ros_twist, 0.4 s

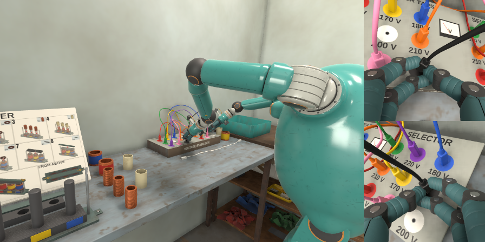R 664 -178 79, 52 51 -68, 50 -83 -25, 0, tips 0 -7 143, 12 12 147, -12 -5 141. L 612 62 77, 71 -19 -68, 0 -96 26, 0, tips 0 7 143, 12 -12 146, -12 5 141. Base. Camera -166 860 411, 71 -67 -21, -68 -73 5

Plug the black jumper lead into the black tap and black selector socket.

right_twist: {linear: {x: 0.000, y: 0.000, z: -0.031}, angular: {x: 0.00, y: 0.00, z: 0.00}}
right_gripper: {position: 0.000}
right_thumb: {thumb_x: 0.000, thumb_y: 0.000, thumb_z: 0.000}
right_index: {index_x: 0.000, index_y: 0.000, index_z: 0.000}
right_middle: {middle_x: 0.000, middle_y: 0.000, middle_z: 0.000}
left_twist: {linear: {x: 0.001, y: 0.002, z: -0.032}, angular: {x: 0.00, y: 0.00, z: 0.00}}
left_gripper: {position: 0.000}
left_thumb: {thumb_x: 0.000, thumb_y: -0.002, thumb_z: -0.003}
left_index: {index_x: 0.000, index_y: -0.002, index_z: 0.003}
left_middle: {middle_x: 0.000, middle_y: 0.000, middle_z: 0.000}
cmd_vel: {linear: {x: 0.000, y: 0.000}, angular: {z: 0.000}}
